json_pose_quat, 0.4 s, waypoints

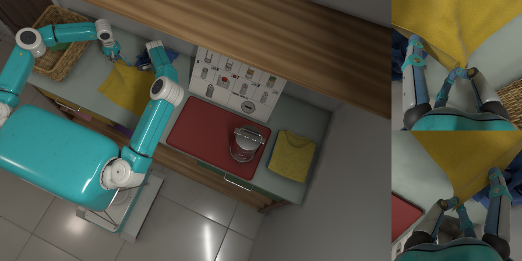R 567 -124 83, 1 0 -100, 100 -1 1, 0, tips 0 -3 124, 75 0 122, 0 4 127, -76 0 122. L 563 128 79, -1 0 -100, -100 9 1, 0, tips 0 2 122, 79 0 121, 0 -6 123, -75 0 122. Base. Camera -44 -583 1330, 31 14 -94, 40 -92 0
{"right": {"position": [0.567, -0.124, 0.083], "rotation": [0.004, 0.710, 0.705, 0.002], "gripper": 0.000, "thumb": [0.000, -0.003, 0.124], "index": [0.075, 0.000, 0.122], "middle": [0.000, 0.004, 0.127], "ring": [-0.076, 0.000, 0.122]}, "left": {"position": [0.563, 0.128, 0.079], "rotation": [0.001, 0.675, -0.738, -0.004], "gripper": 0.000, "thumb": [0.000, 0.002, 0.122], "index": [0.079, 0.000, 0.121], "middle": [0.000, -0.006, 0.123], "ring": [-0.075, 0.000, 0.122]}, "base": [0.000, 0.000, 0.000]}

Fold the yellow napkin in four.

{"right": {"position": [0.563, -0.123, 0.086], "rotation": [0.000, 0.712, 0.702, 0.001], "thumb": [0.000, 0.026, 0.100], "middle": [0.000, -0.041, 0.086], "ring": [-0.075, 0.000, 0.122]}, "left": {"position": [0.562, 0.128, 0.082], "rotation": [0.001, 0.669, -0.743, -0.004], "thumb": [0.000, -0.022, 0.101], "index": [0.080, 0.000, 0.120], "middle": [0.000, 0.030, 0.089], "ring": [-0.076, 0.000, 0.122]}, "base": [0.000, 0.000, 0.001]}
